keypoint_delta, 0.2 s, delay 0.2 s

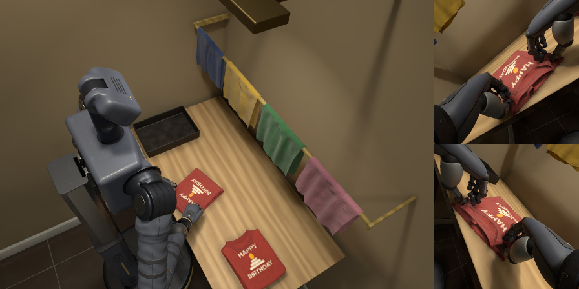R -59 1426 633, 11 96 27, 36 -29 89, 7, tips 16 41 121, 20 61 123, 4 64 124, -12 64 122, -27 65 109. L -170 1424 734, 27 95 14, -84 30 -46, 7, tips 16 -41 121, 21 -61 124, 4 -65 124, -13 -63 122, -28 -65 109. Base. Camera 2248, 3 81 59, 100 -4 0

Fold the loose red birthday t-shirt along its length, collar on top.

R497502493507495515501498501t500503499i500495500m500494499r500494500l500495500 L492503497516494508503496502t500495499i500505499m500504500r500504500l501504500 B500500500
